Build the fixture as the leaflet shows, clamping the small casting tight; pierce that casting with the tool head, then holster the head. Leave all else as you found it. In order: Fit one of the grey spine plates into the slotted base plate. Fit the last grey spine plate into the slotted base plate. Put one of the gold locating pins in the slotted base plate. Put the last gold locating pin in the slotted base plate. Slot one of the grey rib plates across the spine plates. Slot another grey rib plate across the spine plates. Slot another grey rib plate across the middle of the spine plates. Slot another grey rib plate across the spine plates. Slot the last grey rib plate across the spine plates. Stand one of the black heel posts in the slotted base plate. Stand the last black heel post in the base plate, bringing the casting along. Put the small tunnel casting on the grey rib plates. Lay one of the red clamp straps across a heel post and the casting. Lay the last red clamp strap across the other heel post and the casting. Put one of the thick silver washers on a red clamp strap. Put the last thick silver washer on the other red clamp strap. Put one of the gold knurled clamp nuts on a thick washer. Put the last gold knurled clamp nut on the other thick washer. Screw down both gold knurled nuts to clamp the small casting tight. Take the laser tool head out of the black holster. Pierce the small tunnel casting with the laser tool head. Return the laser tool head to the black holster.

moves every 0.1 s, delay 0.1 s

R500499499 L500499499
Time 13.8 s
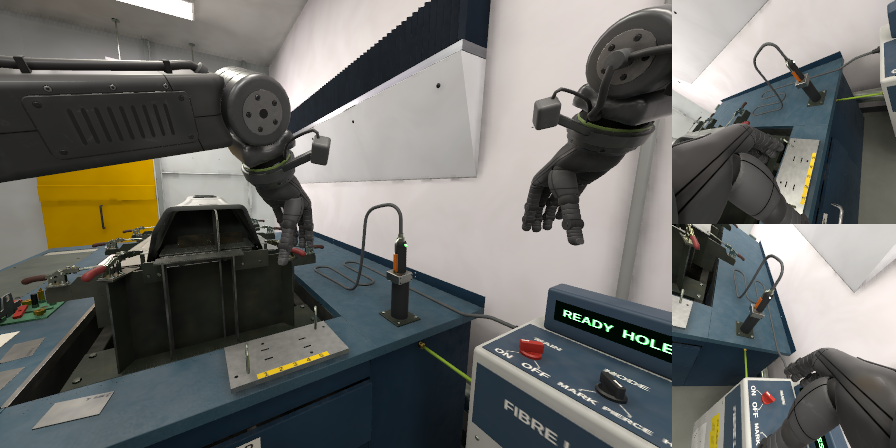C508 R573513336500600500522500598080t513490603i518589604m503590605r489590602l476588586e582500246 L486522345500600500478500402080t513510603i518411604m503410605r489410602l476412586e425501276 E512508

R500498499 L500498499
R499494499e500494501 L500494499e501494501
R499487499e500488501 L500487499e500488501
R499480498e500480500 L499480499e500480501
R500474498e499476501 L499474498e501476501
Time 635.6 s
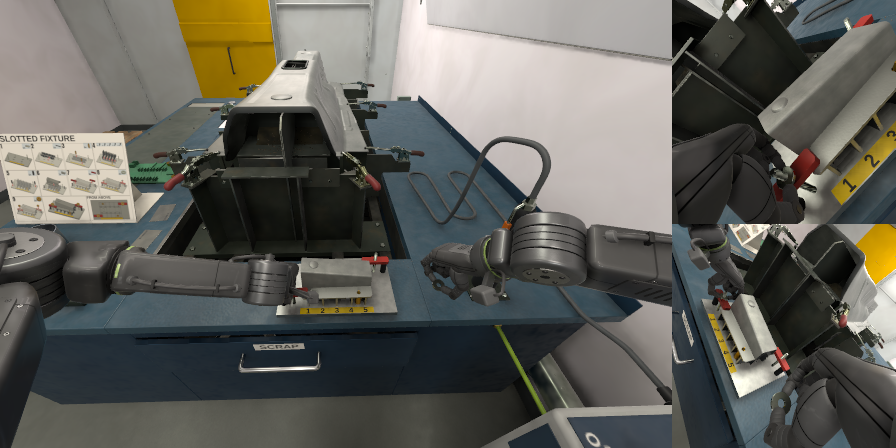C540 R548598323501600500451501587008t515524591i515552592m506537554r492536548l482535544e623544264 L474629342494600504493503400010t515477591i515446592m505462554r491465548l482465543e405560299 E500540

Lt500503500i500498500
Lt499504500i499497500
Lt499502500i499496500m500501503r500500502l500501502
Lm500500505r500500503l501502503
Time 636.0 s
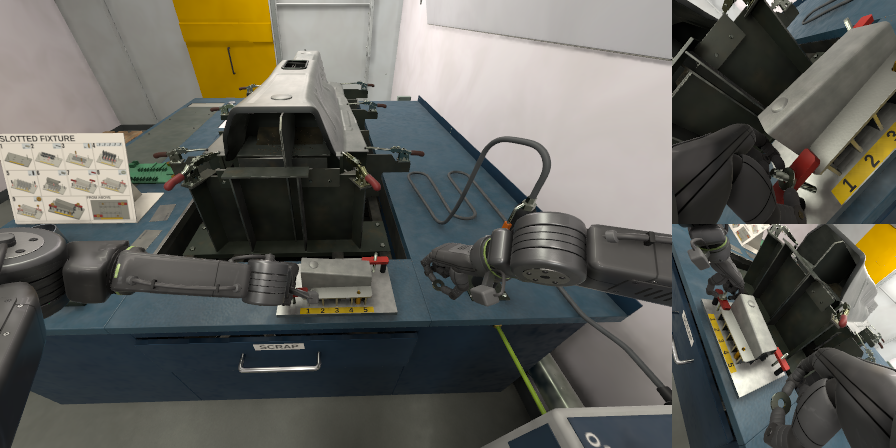C540 R548598323501600500451501587008t515524591i515552592m506537554r492536548l482535544e623544264 L474629342494600504493503400016t514481591i514442592m505463554r491465549l482466544e405560299 E500540

Lt500499500i500499499m500500505r500501503l500501504
Lm500500505r500500502
Lm500501504r500500502l500500502
Lm500500503
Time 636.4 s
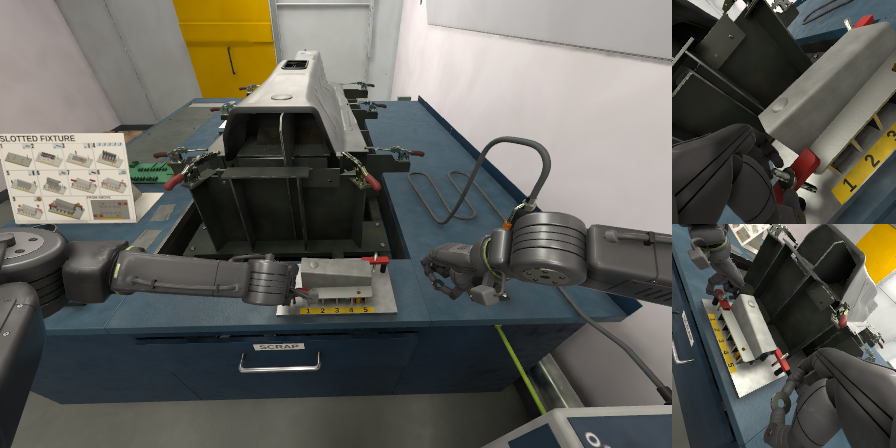C540 R548598323501600500451501587008t515524591i515552592m506537554r492536548l482535544e623544264 L474628342494600504493503400015t514480591i514441591m505463561r491465552l482467548e405560299 E500540

Lm500500502r500500502
Ll500500501
Lr500501501
hold
R496502507500502500500 L500492499
R490507520501505499500 L500480499m500500499e499486500
R483513534501509498500 L499465499
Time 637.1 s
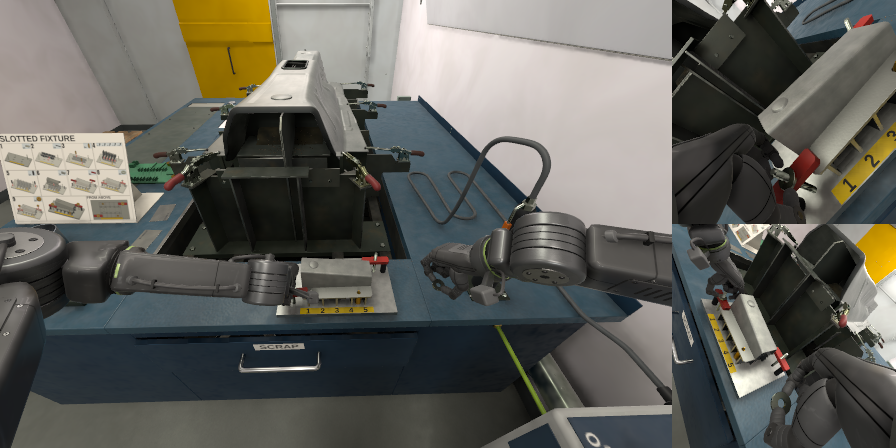C540 R547598325501600500452501588008t515524591i515552592m506537554r492536548l482535544e622543267 L474627342494600504493503400015t514480591i514441591m505463563r491466554l482467549e405559300 E500540

R477518545501512497500 L498453498499501500500r500500501e494465496
R474520551502514497500 L492451492499505499500l501500501e487461488
R472520553503515497500 L483456483498512499500e474466476
R472520554503515498500 L474464475498517498500m500500501e459482462
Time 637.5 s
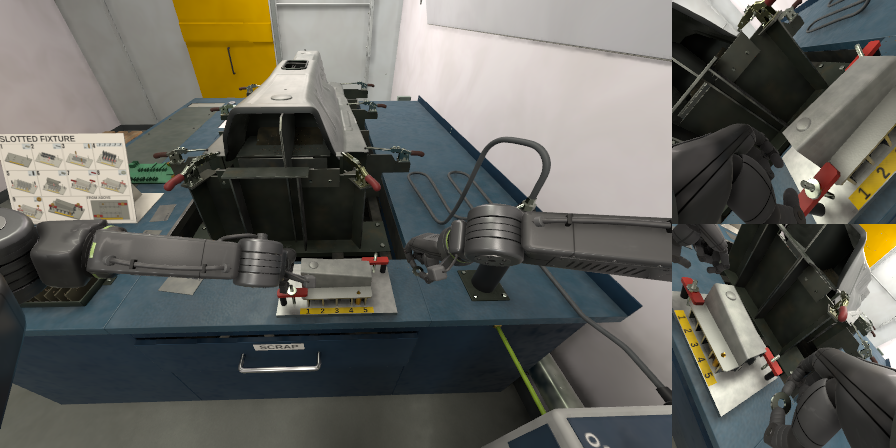C540 R541604340504600500465502594008t515524591i515552592m506537554r492536548l482535544e609541285 L472613341495600504490503401015t514480591i514441591m505463562r491466555l482467550e400547295 E500540

R472519554503515498500 L468471471497520498500
R473521552503514498500 L466476469497522498500
R475523549503513498500 L466479469497522498500
R481525539503511498500e457516528 L471481472498520497500
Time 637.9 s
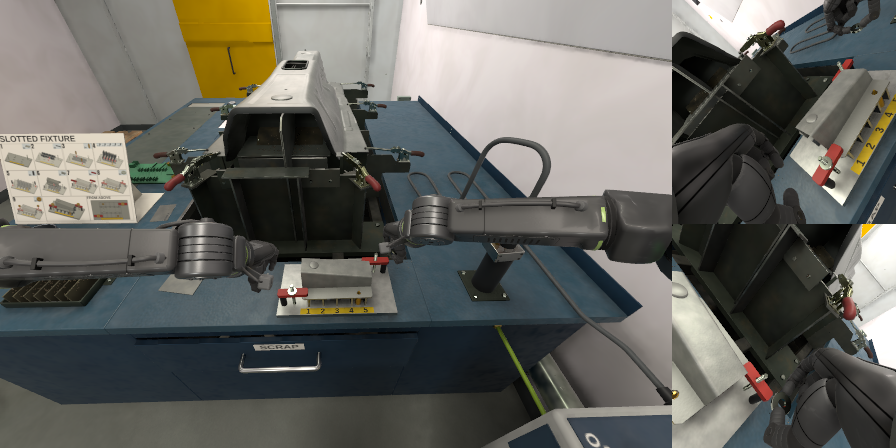C540 R532612359507600500481501598008t515524591i515552592m506537554r492536548l482535544e594545299 L462603332497600502467501406015t514480591i514441591m505463563r492466555l482467550e385545279 E500540

R488528524e470516518 L477484477498516498500
R495524511 L485489484499511498500
R499516503 L492494490499507499500
hold
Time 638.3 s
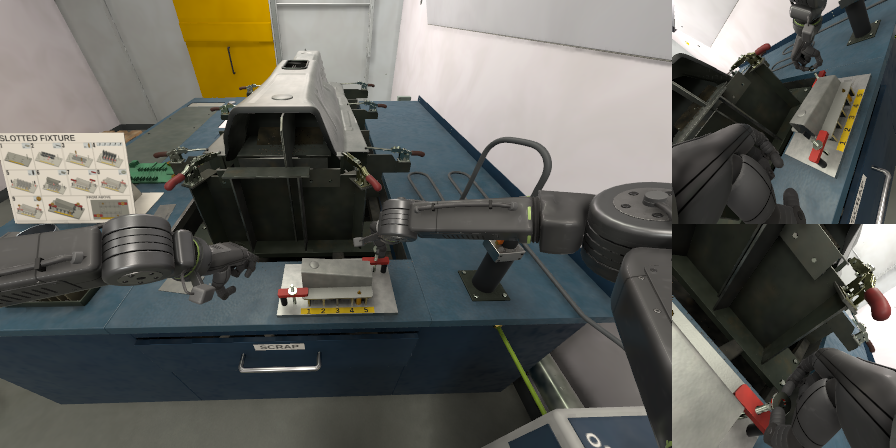C540 R528620367509600501489500599008t515524591i515552592m506537554r492536548l482535544e586549304 L455598325500600501451501413015t514480591i514441591m505463563r492466555l482467550e378547266 E500540

hold
hold
hold
hold
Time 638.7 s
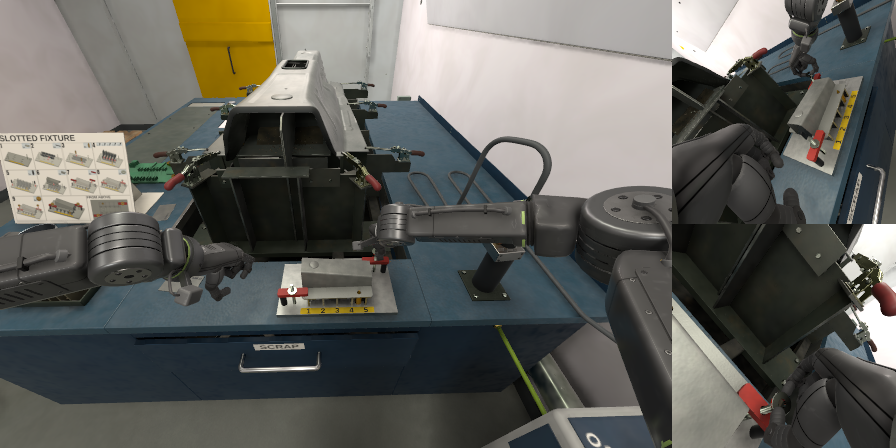C540 R528621367509600502489499599008t515524591i515552592m506537554r492536548l482535544e586550304 L454598324500600500449500414015t514480591i514441591m505463563r492466555l482467550e377547266 E500540

hold
hold
R502499499
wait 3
R500500499
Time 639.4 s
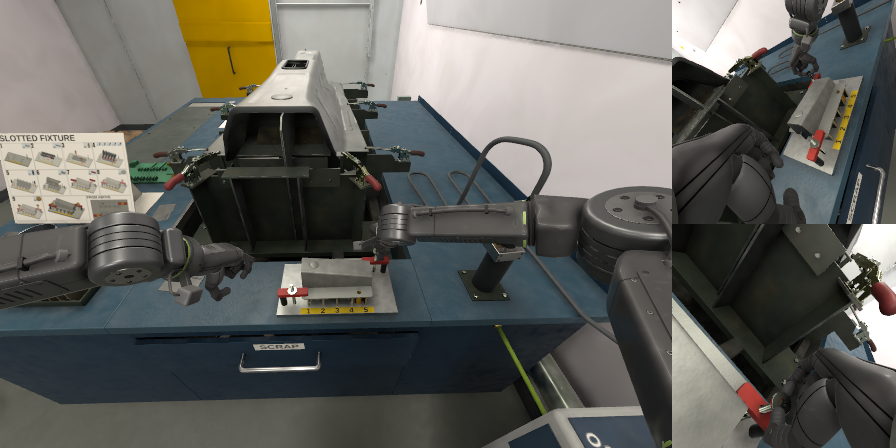C540 R528621367509600502489499599008t515524591i515552592m506537554r492536548l482535544e586550304 L454598324500600500449500414015t514480591i514441591m505463563r492466555l482467550e377547266 E500540

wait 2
R500499499498501501500
R500499499496501501500 L501499499
R500499500495501501500
R501500500495500501500
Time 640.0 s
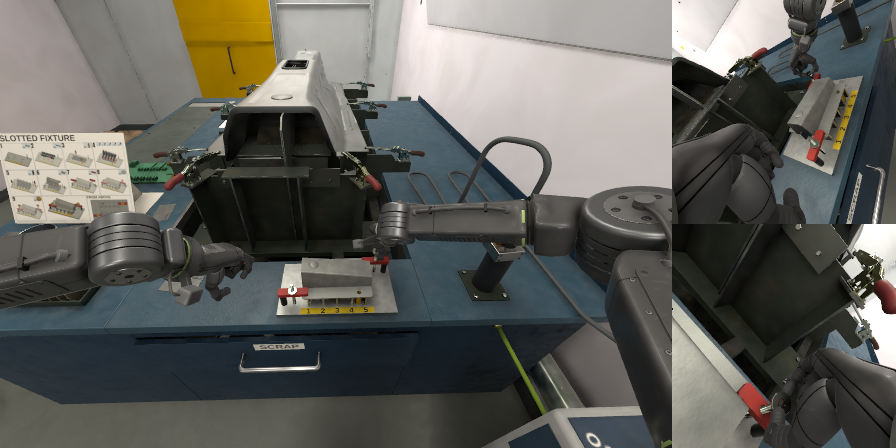C540 R528621367508600498490502599008t515524591i515552592m506537554r492536548l482535544e586550304 L454598324500600500449500414015t514480591i514441591m505463563r492466555l482467550e377547266 E500540

R501500499495500501500
R501500499495500502500
R500499499494501502500
R500499500494501502500
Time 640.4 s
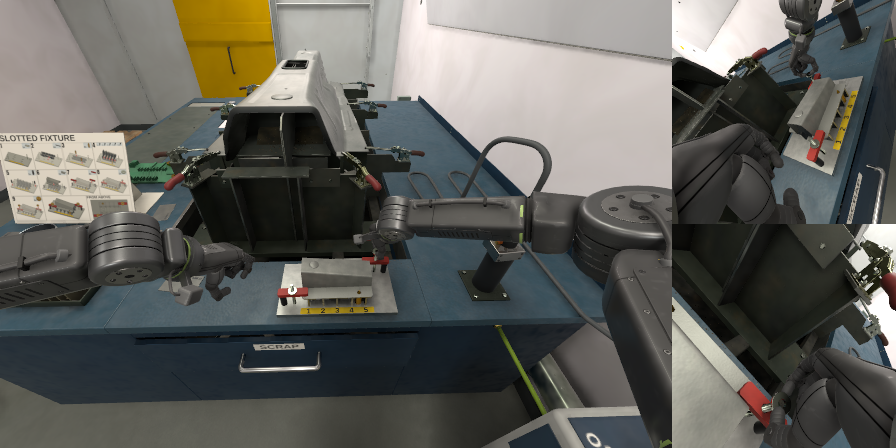C540 R528622367506599492490509599008t515524591i515552592m506537554r492536548l482535544e585550304 L454597324500600500449500414015t514480591i514441591m505463563r492466555l482467550e377547266 E500540

R500499500494501501500
R500500499495500501500
R500500499495500501500
R500500499495500501500
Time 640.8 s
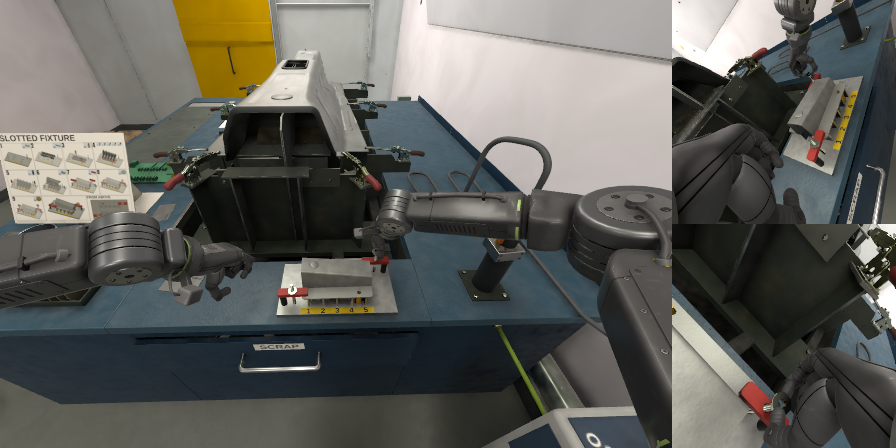C540 R528622367505599485490515598008t515524591i515552592m506537554r492536548l482535544e584550305 L454598324500600500449500414015t514480591i514441591m505463563r492466555l482467550e377547266 E500540

hold
hold
R501499499
hold
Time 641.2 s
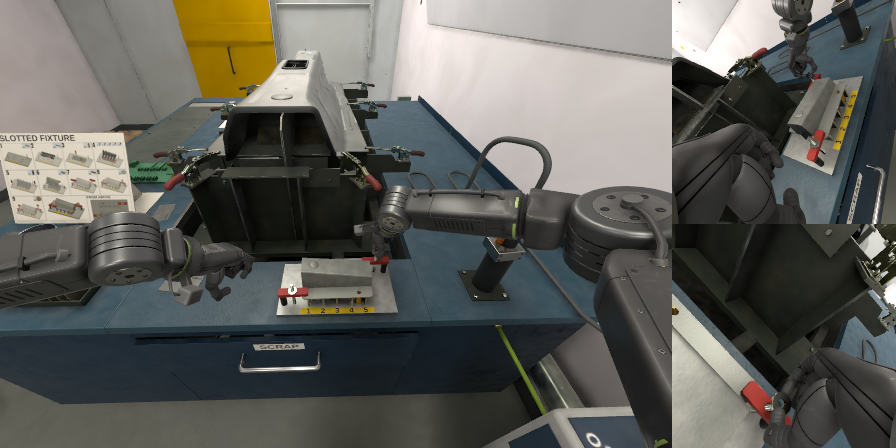C540 R528622367504598482490518598008t515524591i515552592m506537554r492536548l482535544e584550305 L454597324500600500449500414015t514480591i514441591m505463563r492466555l482467550e377547266 E500540

hold
R501500499
R501502499500500501500
R502504499
R501505499
R501505499
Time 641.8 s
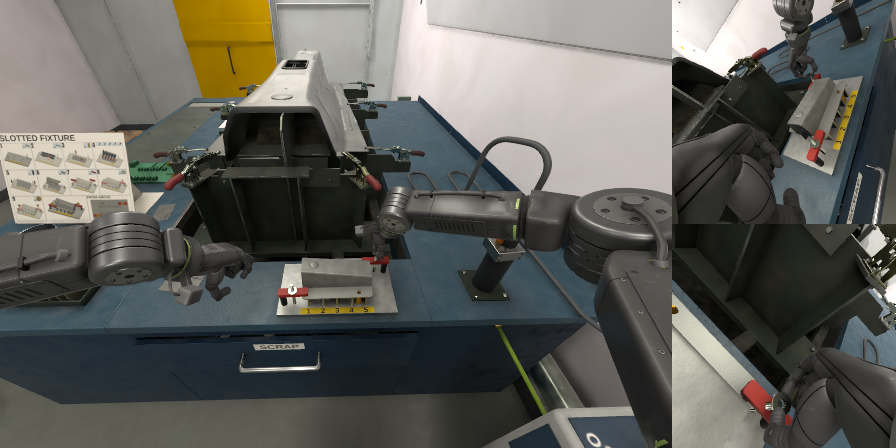C540 R528623367503598482490518598008t515524591i515552592m506537554r492536548l482535544e584551305 L454597324500600500449500414015t514480591i514441591m505463563r492466555l482467550e377547266 E500540

R501505499
R501505499
R500505499
R500505499
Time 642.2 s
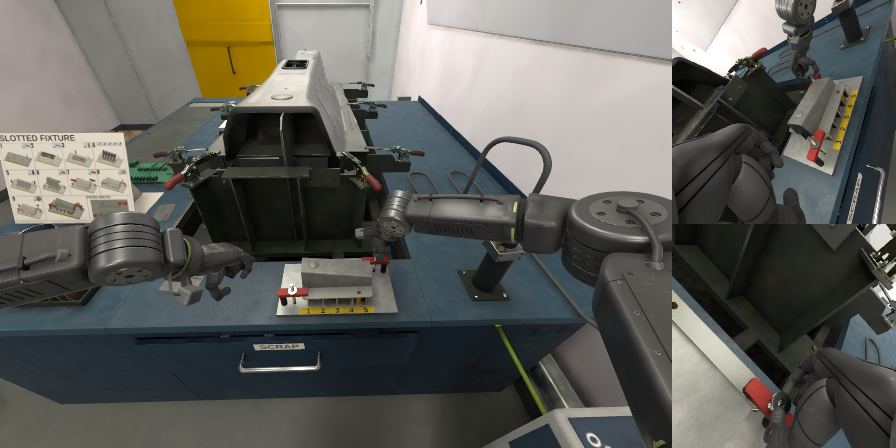C540 R528625367504598482490518598008t515524591i515552592m506537554r492536548l482535544e584552305 L454597324500600500449500414015t514480591i514441591m505463563r492466555l482467550e377547266 E500540

R500506499
R501506499
R501506499
R501504499
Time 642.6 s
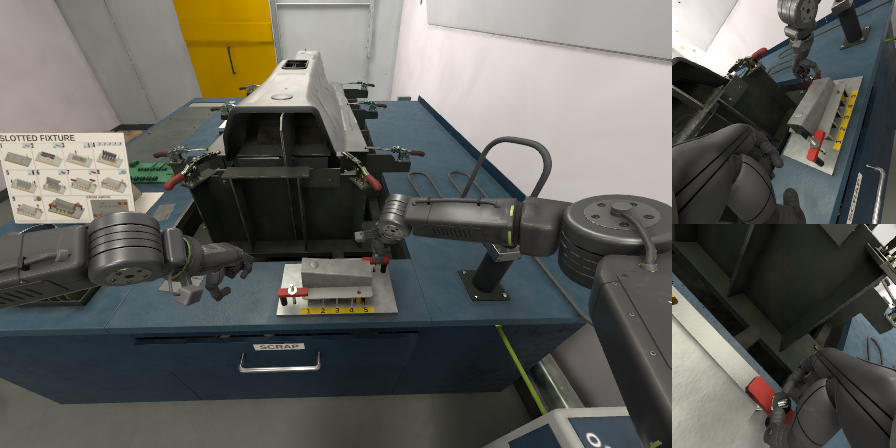C540 R528627367504598482490518598008t515524591i515552592m506537554r492536548l482535544e583554305 L454597324500600500449500414015t514480591i514441591m505463563r492466555l482467550e377547266 E500540

hold
hold
hold
Ri500498499
Rt500501500i500499500
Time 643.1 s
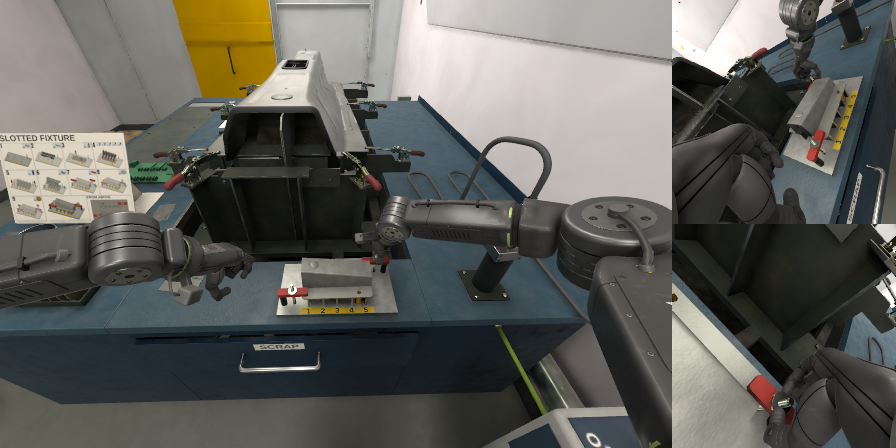C540 R528628367504598482490518598008t515524591i515552592m506537554r492536548l482535544e583554305 L454598324500600500449500414015t514480591i514441591m505463563r492466555l482467550e377547266 E500540

Rt500499500i500501500
Rt500498500i500501500
Rt500498500i500502500
Rt500497500i500503500
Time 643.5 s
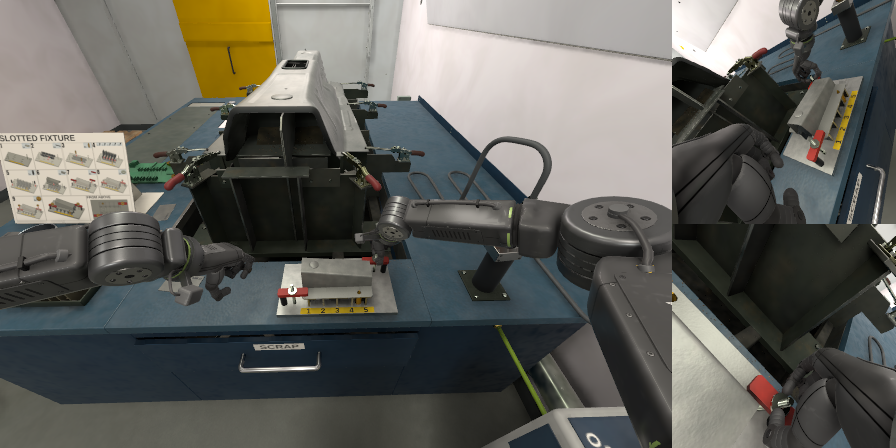C540 R528628367504598482490518598010t515522591i515553592m506537554r492536548l482535544e583554305 L454598324500600500449500414015t514480591i514441591m505463563r492466555l482467550e377547266 E500540

Rt499496500i499505500m500499502r500500501l500500501
Rt499498500m500500505r500498503l500500502
Ri499503500m500499506r500498503l500498504
Rm500500505r500498503l500499503
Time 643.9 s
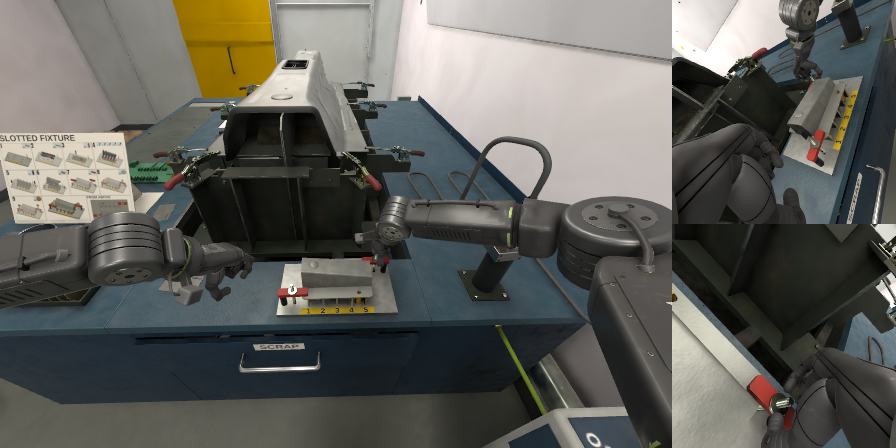C540 R528628367504598482490518598015t514519591i514558592m506537558r492534551l482534546e583554305 L454598324500600500449500414015t514480591i514441591m505463563r492466555l482467550e377547266 E500540

Rm500500503r500499503
Rm500500502r500500502l500500501
Rr500501503l501499503
hold
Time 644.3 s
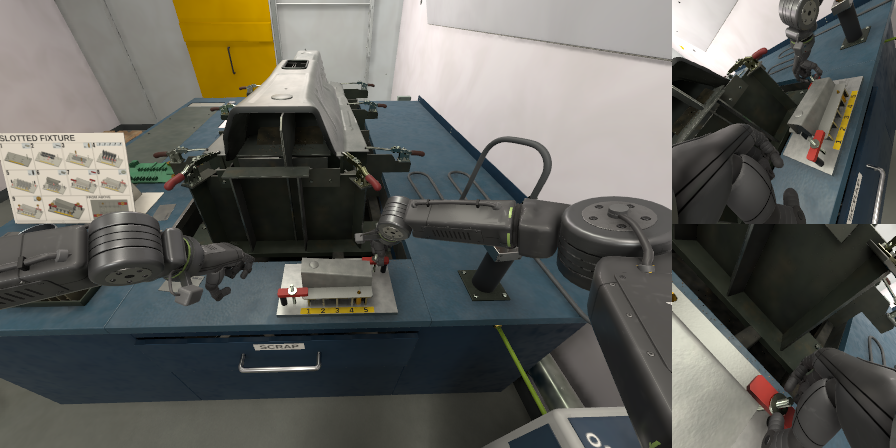C540 R528628367504598482490518598015t514519591i514559592m506536562r492534554l482533548e583554305 L454598324500600500449500414015t514480591i514441591m505463563r492466555l482467550e377547266 E500540

hold
R500485499t499496500i499505500e498490501 Lt500505500i500495500
R501469498500499500500 L501500499500499501500
R503453494500498500500
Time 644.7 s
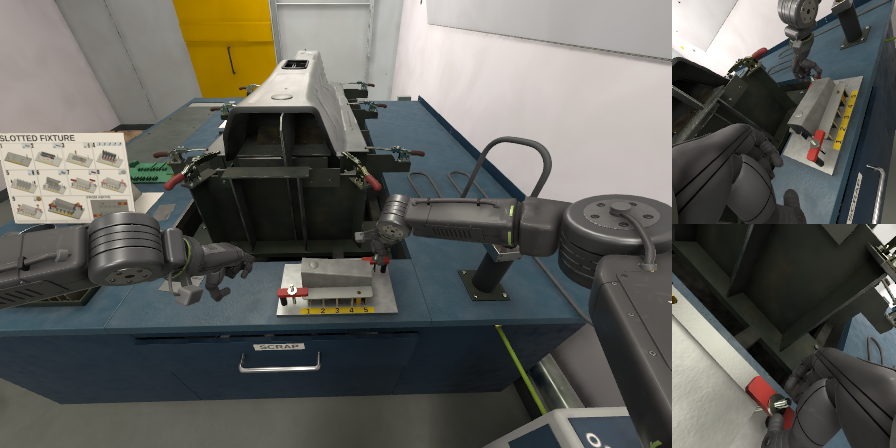C540 R528624367504598482490518598020t513517591i514562592m506536562r492534555l482533550e584551305 L454598324500600500449500414020t514483591i514438591m505463563r492466555l482467550e378547266 E500540

R506447486501496501500
R513454469503492501500e533475479
R521465453505488502500e547480468
R526475441506484503500e555488459
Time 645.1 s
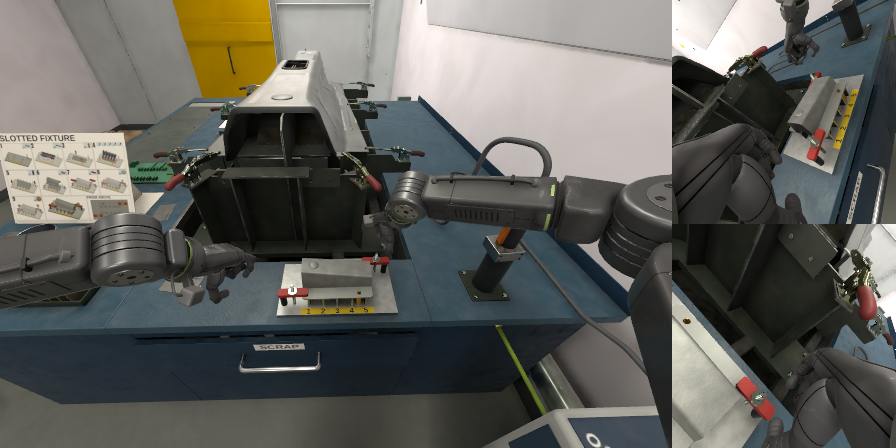C540 R532608359504599486482514597022t513516591i513564592m506536562r492534555l482533550e594543298 L454598324499600500450500413022t514485591i514436591m505463563r492466555l482467550e378546266 E500540

R528480436506483503500e557495452
R528482434506482503500e554501447
R528482434506482503500e551505441
R526483438505483503500
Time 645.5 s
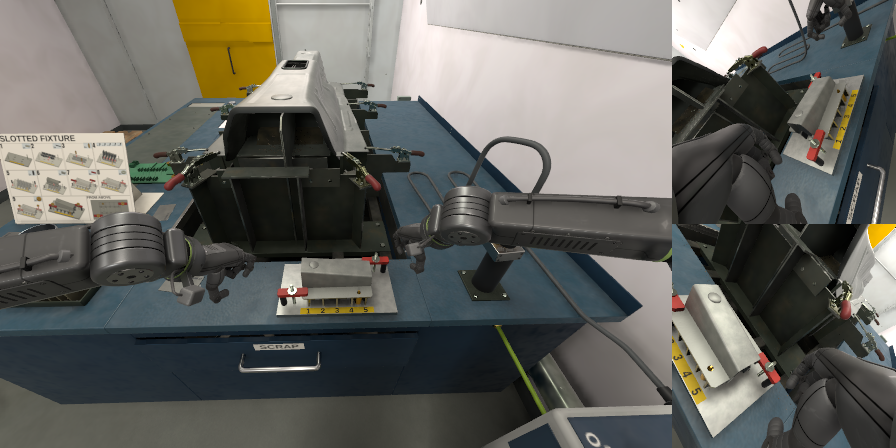C540 R541602338502600496462505592022t513516591i513564592m506536562r492534555l482533550e613542281 L454598324499600500450500414022t514485591i514436591m505463563r492466555l482467550e377547266 E500540

R523485446504485503500
R515491463502490502500
R507495481
hold
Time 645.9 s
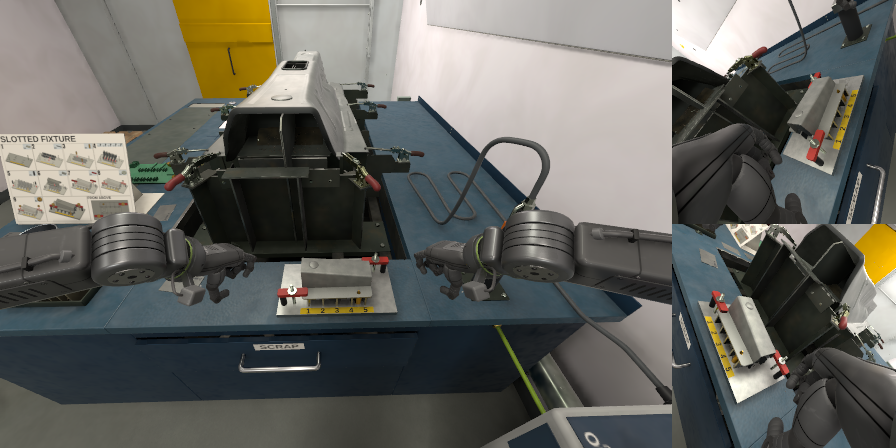C540 R547598324500600500450499587022t513516591i513564592m506536562r492534555l482533550e623546266 L454598324499600500450500413022t514485591i514436591m505463563r492466555l482467550e377547267 E500540

hold
hold
hold
L500499499
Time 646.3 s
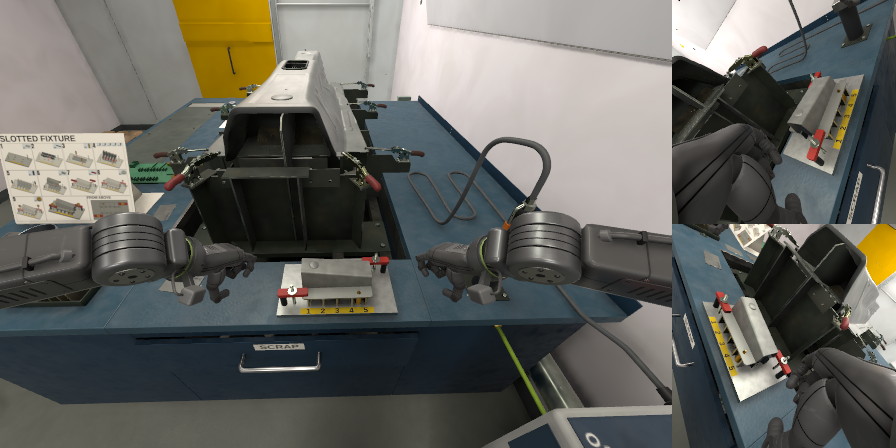C540 R547598324500600500450500587022t513516591i513564592m506536562r492534555l482533550e623545265 L454598324499600500450499413022t514485591i514436591m505463563r492466555l482467550e378547267 E500540

hold
B500502500
B499506500
B499512500
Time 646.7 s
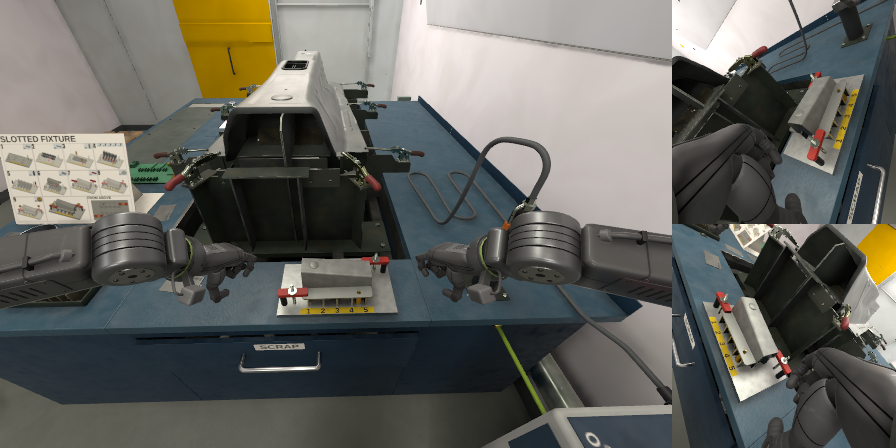C540 R546598324500600499450500587022t513516591i513564592m506536562r492534555l482533550e622545265 L454598324499600500450499413022t514485591i514436591m505463563r492466555l482467550e377547267 E500540

B498517499
B497522499
B497527499
B496532499
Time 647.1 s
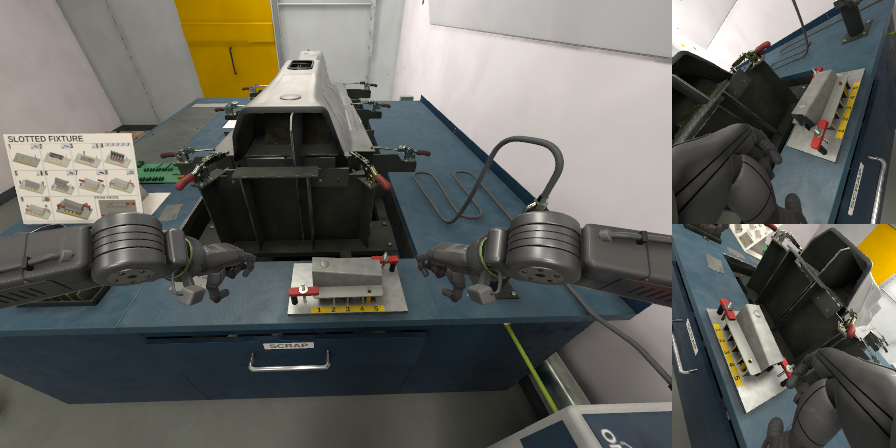C540 R546598324500600500450500587022t513516591i513564592m506536562r492534555l482533550e622545265 L454598324499600500450499413022t514485591i514436591m505463563r492466555l482467550e377547267 E500540

B496536499
B495540499
B495544498
B494548498
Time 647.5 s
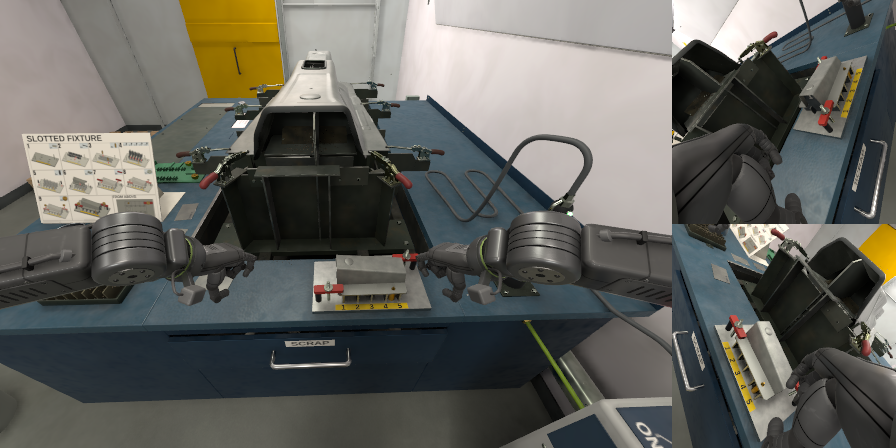C540 R547598324500600499450500587022t513516591i513564592m506536562r492534555l482533550e622545265 L454598324499600500450499413022t514485591i514436591m505463563r492466555l482467550e377547267 E500540

B494552498
B493556498
B493559498
B493562498
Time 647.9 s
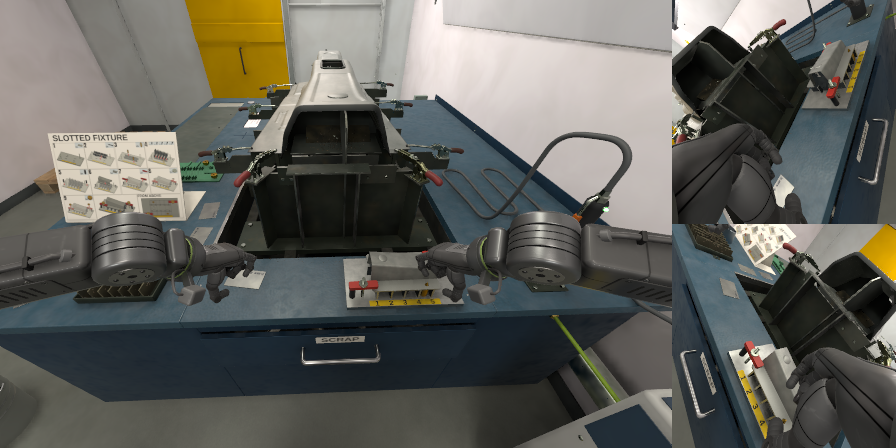C540 R547598324500600499450500587022t513516591i513564592m506536562r492534555l482533550e623545265 L454598324499600500450499413022t514485591i514436591m505463563r492466555l482467550e377547267 E500540

B492565498
B492567498
B492569498
B492571497
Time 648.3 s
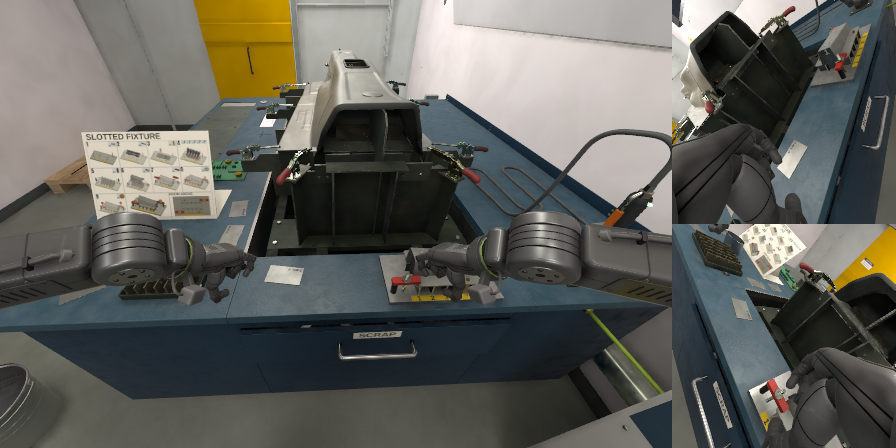C540 R547598324500600500450500587022t513516591i513564592m506536562r492534555l482533550e623545265 L454598324499600500450499413022t514485591i514436591m505463563r492466555l482467550e377547267 E500540

B491572497
B491573498
B491575498
B491575497
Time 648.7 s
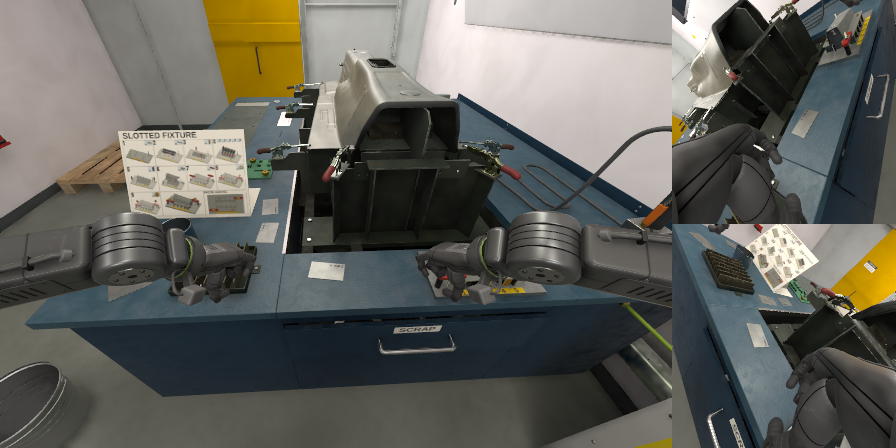C540 R547598324500600500450500587022t513516591i513564592m506536562r492534555l482533550e623545265 L454598324499600500450499413022t514485591i514436591m505463563r492466555l482467550e377547267 E500540

B491575497
B491575498
B491575498
B491574497
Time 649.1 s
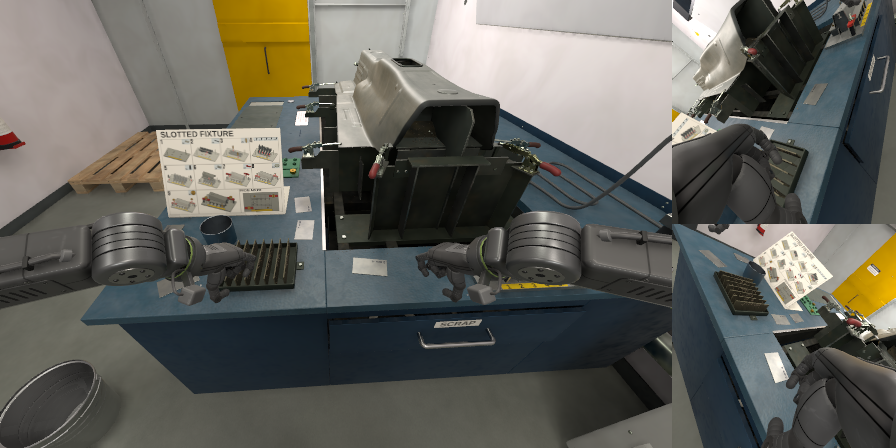C540 R547598324500600499450500587022t513516591i513564592m506536562r492534555l482533550e623545265 L454598324499600500450499413022t514485591i514436591m505463563r492466555l482467550e378547267 E500540

B492572497
B492571497
B492569498
B492567498
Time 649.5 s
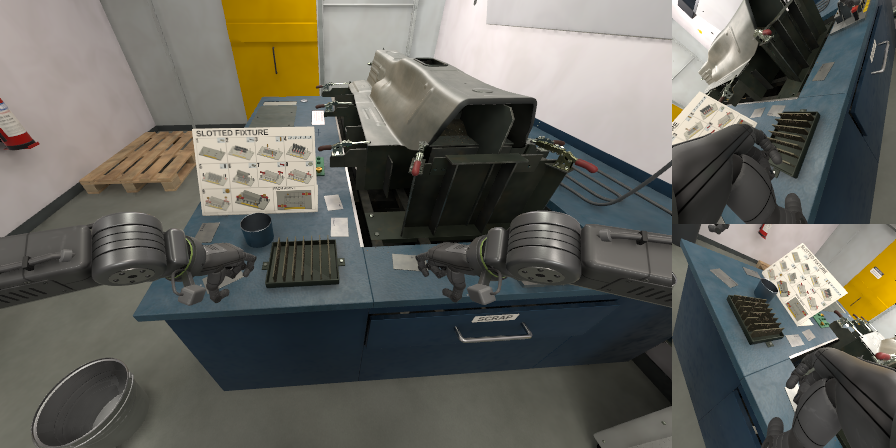C540 R547598324500600499450500587022t513516591i513564592m506536562r492534555l482533550e623545265 L454598324499600500450500413022t514485591i514436591m505463563r492466555l482467550e378547267 E500540

B492564498
B492562498
R501500499 B493559498
B494555498
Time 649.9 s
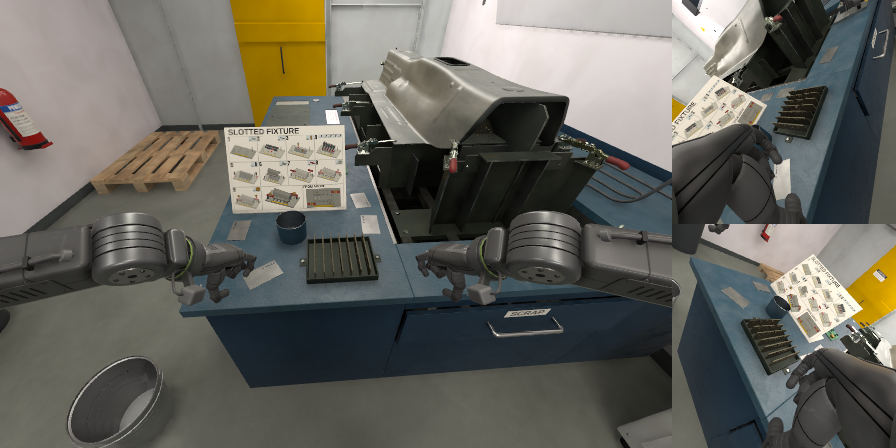C540 R547598324500600500450500587022t513516591i513564592m506536562r492534555l482533550e623545265 L454598324499600500450500413022t514485591i514436591m505463563r492466555l482467550e378547267 E500540

B494551498
B494548498
B495544498
B495540499
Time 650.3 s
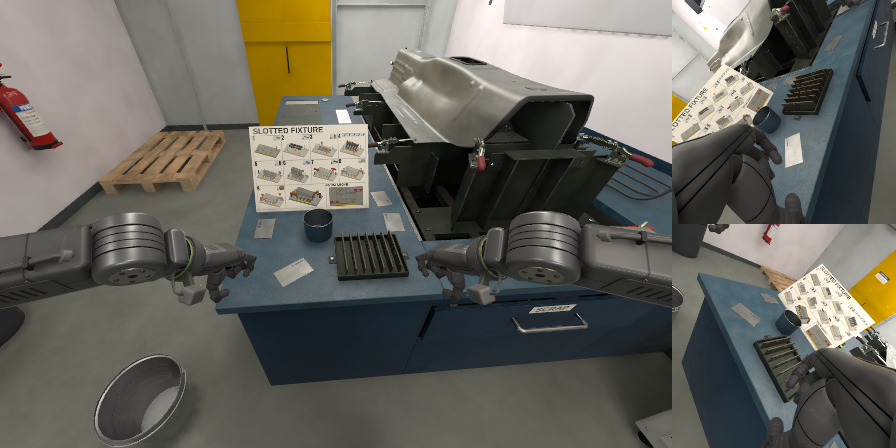C540 R547598324500600500450500587022t513516591i513564592m506536562r492534555l482533550e623545265 L454598324499600500450500413022t514485591i514436591m505463563r492466555l482467550e378547267 E500540

B496536499
B496531499
B497526499
B497521499
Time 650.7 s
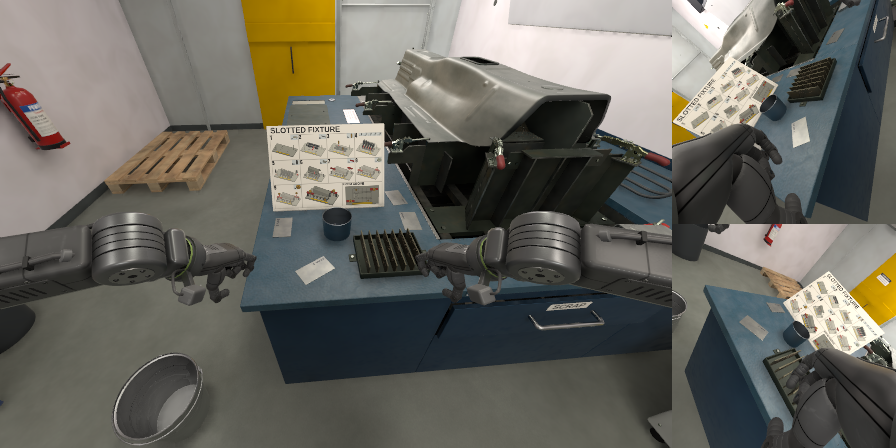C540 R547598324500600499450501587022t513516591i513564592m506536562r492534555l482533550e624545265 L454598324499600500450500413022t514485591i514436591m505463563r492466555l482467550e378547267 E500540

B498517499
B499512500
B499507500
hold
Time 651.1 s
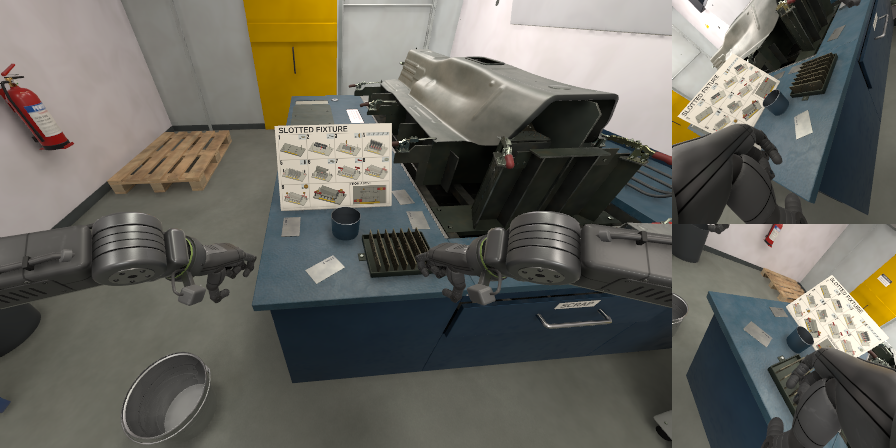C540 R547598324500600499450501587022t513516591i513564592m506536562r492534555l482533550e624545265 L454598324499600500450500413022t514485591i514436591m505463563r492466555l482467550e378547267 E500540

B500503500
B499508500
B498514499
B498519499
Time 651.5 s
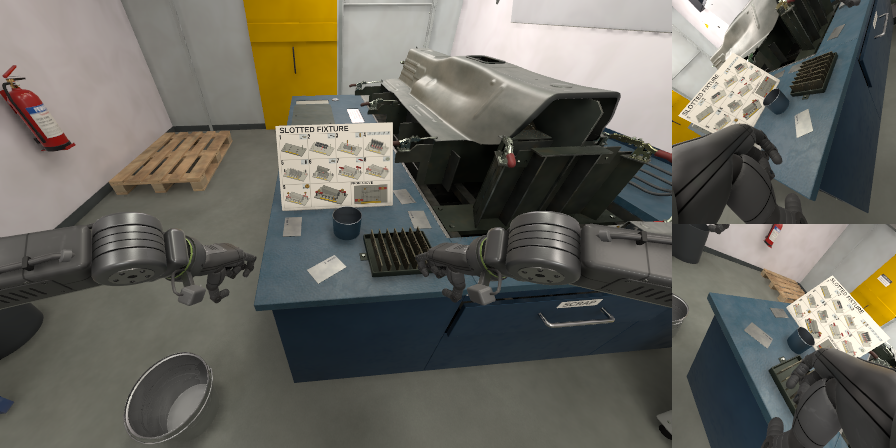C540 R546598324500600499450500587022t513516591i513564592m506536562r492534555l482533550e622545265 L454598324499600500450499413022t514485591i514436591m505463563r492466555l482467550e376547266 E500540

B498523499
B497528499
B496533499
B495537499
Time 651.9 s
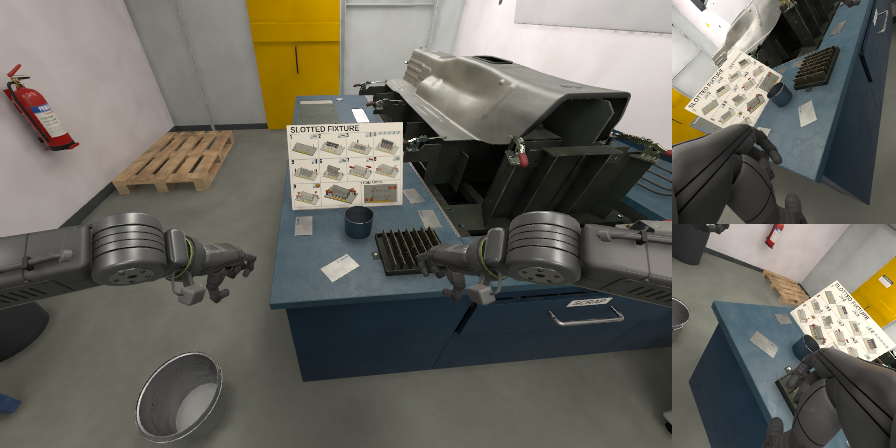C540 R546598324500600499450500587022t513516591i513564592m506536562r492534555l482533550e622545265 L454598324499600500450499413022t514485591i514436591m505463563r492466555l482467550e377547266 E500540

B495541499
B495546499
B494550498
B493553498
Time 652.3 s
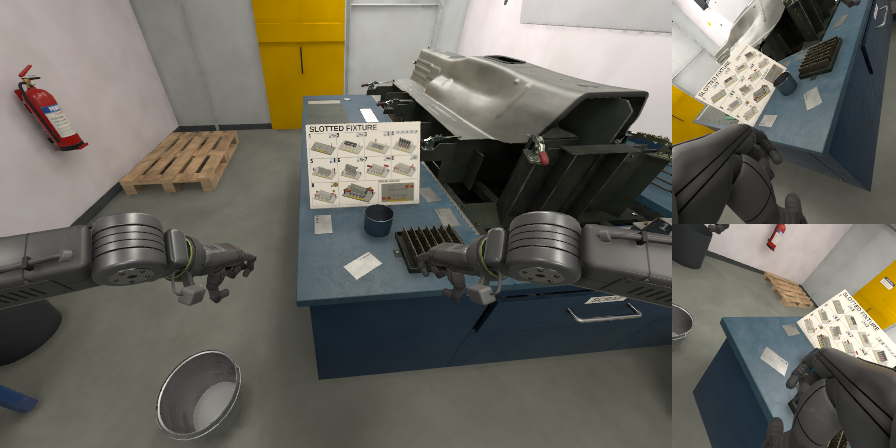C540 R547598324500600499450500587022t513516591i513564592m506536562r492534555l482533550e622545265 L454598324499600500450499413022t514485591i514436591m505463563r492466555l482467550e377547267 E500540

B493557498
B493560498
B493563498
B492565499
